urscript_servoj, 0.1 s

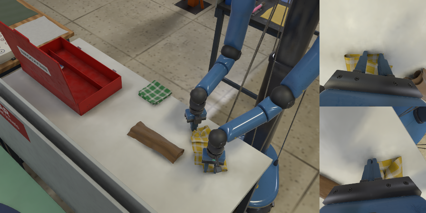R joints -8 -4 92 0 -87 -48, 405 -167 14, 1 0 -100, -83 55 -1, 3. L joints -20 27 51 0 -78 -124, 546 43 17, 0 0 -100, 58 -81 0, 32. Torso joints 828. Base. Camera 1347 427 1305, -52 -46 -72, -68 73 3
servoj([-0.1478, -0.0703, 1.5970, 0.0010, -1.5194, -0.8360]) # right
rq_move(248) # right
servoj([-0.3553, 0.4639, 0.8907, -0.0019, -1.3562, -2.1623]) # left
rq_move(168) # left
set_torso([0.828])
set_base([0.000, 0.000, 0.0000])

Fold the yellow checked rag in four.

servoj([-0.1480, -0.0682, 1.5854, -0.0002, -1.5121, -0.8354]) # right
rq_move(255) # right
servoj([-0.3543, 0.4681, 0.8779, -0.0018, -1.3474, -2.1613]) # left
set_base([0.000, 0.000, 0.0001])
